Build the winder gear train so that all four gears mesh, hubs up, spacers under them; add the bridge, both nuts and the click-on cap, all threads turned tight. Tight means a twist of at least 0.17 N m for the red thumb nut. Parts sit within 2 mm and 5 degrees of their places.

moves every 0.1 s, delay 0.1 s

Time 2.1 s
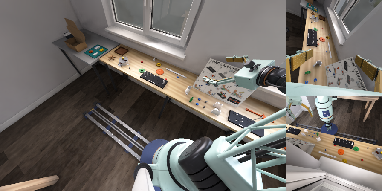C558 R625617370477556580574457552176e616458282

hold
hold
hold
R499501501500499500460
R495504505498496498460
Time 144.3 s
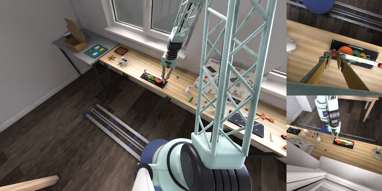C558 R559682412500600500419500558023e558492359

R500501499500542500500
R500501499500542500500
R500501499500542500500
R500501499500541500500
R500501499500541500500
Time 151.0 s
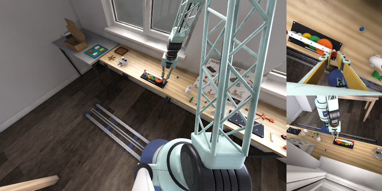C558 R558682412500600500595500470023e558492359

R500500500500530500500
R500500500500539500500
R500500500500540500500
R500500500500541500500
R500500500500541500500
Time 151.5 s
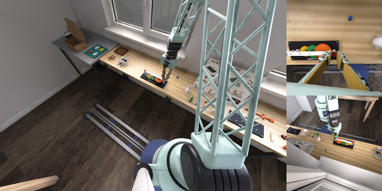C558 R558682412500600500562500422023e558492359

R500500500500540500500
R500500500500540500500
R500500500500541500500
R500500500500541500500
R500500500500540500500
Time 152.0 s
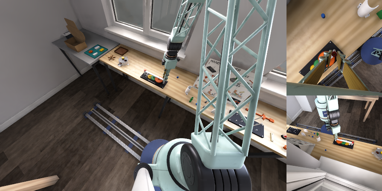C558 R558682412500600500491500400023e558492359

R500500500500541500500
R500500500500541500500
R500500500500541500500
R500500499500540500500
R500500499500540500500
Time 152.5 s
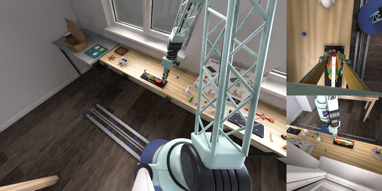C558 R558682412500600500425500434023e558492359

R500500499500541500500
R500500500500541500500
R500500499500541500500
R500500499499540500500
R500500499499540500500
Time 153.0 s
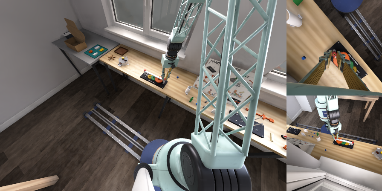C558 R558682412500600501400500505023e558492359

R500500499500541500500
R500500499500541500500
R500500499500540500500
R500500500499540500500
R500500499500541500500
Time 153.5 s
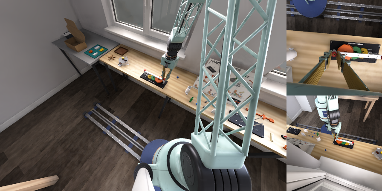C558 R558682412500600500430500572023e558492359

R500500500500541500500
R500500500500541500500
R500500500500540501500
R500500500500540501500
R500500500500541500500
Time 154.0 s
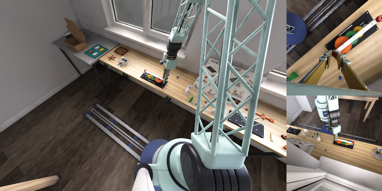C558 R558682412500600500499500600023e558492359

R500500500500541499500
R500500500500540500500
R499500500500540501500
R499500500500541500500
R500500500500541499500
